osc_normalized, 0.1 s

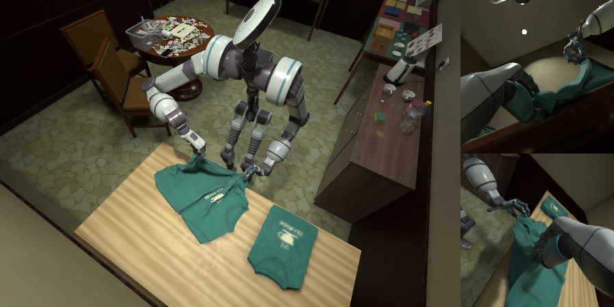R 456 -94 986, 11 -1 -99, 1 100 -1, 0, tips 15 58 150, 30 71 156, 5 76 157. L 374 186 813, 96 -26 -1, 0 1 -100, 37, tips 21 -30 153, 30 -86 154, 6 -89 154. Base. Camera 985 370 2012, -51 -24 -83, -49 87 5

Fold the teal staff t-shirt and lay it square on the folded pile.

[0.000, 0.000, 0.000, 0.000, 0.000, 0.000, 1.00, 0.000, 0.000, 0.000, 0.000, 0.000, 0.000, 0.000, 0.000, 0.000, 0.000, 0.000, 0.003, 0.000, 0.000, 0.000, 0.44, 0.001, -0.014, -0.002, 0.000, 0.014, 0.001, 0.000, 0.020, 0.001, 0.000, 0.000, 0.000]
